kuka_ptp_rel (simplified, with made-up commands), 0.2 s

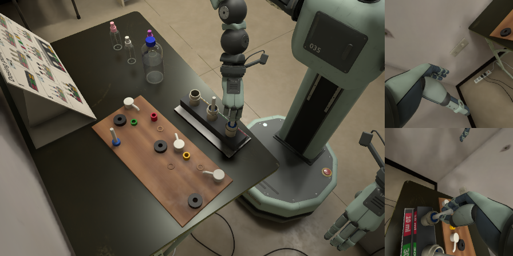R joints 135 39 47 136 31 12 -45, 402 -79 133, 2 3 -100, 71 70 3, 3, tips 13 31 105, 20 48 106, 5 45 106, -8 35 50. L joints 151 55 43 119 60 1 -32, 486 282 216, 0 0 -100, -100 0 0, 81, tips 13 10 103, 18 -89 104, 3 -89 105, -11 -90 102. Torso joints 631. Base. Camera 845 209 827, -39 -40 -83, -73 69 1

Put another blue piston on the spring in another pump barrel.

R: PTP_REL {A1 -1.37, A2 -0.37, A3 -0.44, A4 -0.17, A5 -0.68, A6 1.39, A7 -0.74}
R: GRIP(0.0)
R: SET_thumb({thumb_x 0.0, thumb_y 0.9, thumb_z -1.0})
R: SET_index({index_x 0.2, index_y -1.1, index_z -1.1})
R: SET_middle({middle_x 0.1, middle_y -1.7, middle_z -1.0})
R: SET_ring({ring_x 0.0, ring_y 0.0, ring_z -1.0})
